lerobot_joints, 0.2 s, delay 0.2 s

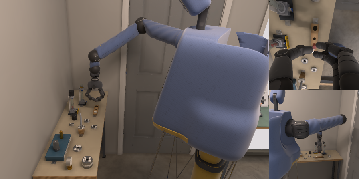R joints 96 27 -121 96 -62 2 -56, 780 -135 103, 0 0 -100, -83 -56 0, 2, tips 0 -15 158, 15 14 161, -15 7 159. Torso joints 843. Base. Camera -164 943 913, 44 -78 -44, -86 -51 6
{"j1.pos": 96.3, "j2.pos": 26.7, "j3.pos": -120.9, "j4.pos": 95.6, "j5.pos": -61.7, "j6.pos": 2.5, "j7.pos": -56.0, "grip.pos": 2, "thumb_x.pos": 0.0, "thumb_y.pos": -14.5, "thumb_z.pos": 158.4, "index_x.pos": 15.2, "index_y.pos": 13.7, "index_z.pos": 160.6, "middle_x.pos": -15.2, "middle_y.pos": 7.3, "middle_z.pos": 158.7, "t1.pos": 842.6, "forward.pos": 0.0, "left.pos": 0.0, "turn_left.pos": 0.0}

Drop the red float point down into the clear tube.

{"j1.pos": 102.6, "j2.pos": 26.7, "j3.pos": -119.4, "j4.pos": 94.8, "j5.pos": -66.0, "j6.pos": 9.2, "j7.pos": -56.9, "grip.pos": 0, "thumb_x.pos": 0.0, "thumb_y.pos": -11.7, "thumb_z.pos": 156.9, "index_x.pos": 15.2, "index_y.pos": 8.8, "index_z.pos": 158.5, "middle_x.pos": -15.2, "middle_y.pos": 7.4, "middle_z.pos": 159.1, "t1.pos": 841.2, "forward.pos": 0.1, "left.pos": -0.1, "turn_left.pos": 0.0}
